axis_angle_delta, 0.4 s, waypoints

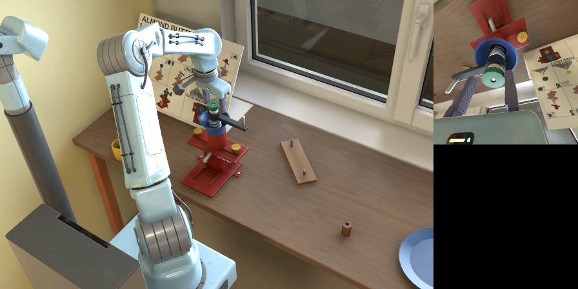R 519 208 262, 0 0 -100, 15 99 0, 53. Camera -475 -620 1295, 56 46 -68, 58 -81 -7

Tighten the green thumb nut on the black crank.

position: -1.8 -0.5 0.0; rotation: -0.01 0.00 1.00 53.6
